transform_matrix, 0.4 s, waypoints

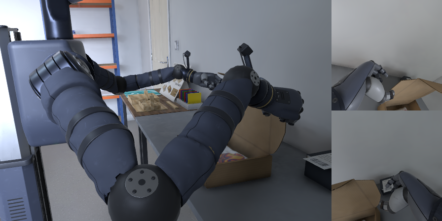R 592 -251 248, 40 67 -62, 89 -45 8, 24, tips 15 20 124, 15 74 125, 7 44 74, -10 40 66, -21 39 60. L 650 220 244, 7 -94 -34, -100 -8 0, 26, tips 15 -18 124, 15 -75 126, 6 -43 75, -10 -40 66, -21 -39 60. Base. Camera 136 -804 433, 25 94 -25, 96 -27 -4
right matrix: 0.227 0.887 0.402 0.592 0.588 -0.453 0.670 -0.251 0.776 0.084 -0.625 0.248; gripper: 0.024; thumb: 0.015 0.020 0.124; index: 0.015 0.074 0.125; middle: 0.007 0.044 0.074; ring: -0.010 0.040 0.066; little: -0.021 0.039 0.060
left matrix: 0.027 -0.997 0.074 0.650 -0.339 -0.079 -0.938 0.220 0.941 0.001 -0.340 0.244; gripper: 0.026; thumb: 0.015 -0.018 0.124; index: 0.015 -0.075 0.126; middle: 0.006 -0.043 0.075; ring: -0.010 -0.040 0.066; little: -0.021 -0.039 0.060
base: 0.000 0.000 0.000

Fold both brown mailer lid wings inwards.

right matrix: 0.059 0.991 0.116 0.646 0.369 -0.130 0.920 -0.259 0.927 -0.012 -0.374 0.243; index: 0.015 0.073 0.125; middle: 0.006 0.043 0.074
left matrix: 0.030 -0.996 0.080 0.653 -0.339 -0.085 -0.937 0.217 0.940 0.001 -0.340 0.243; gripper: 0.025; thumb: 0.015 -0.019 0.124; middle: 0.006 -0.044 0.075
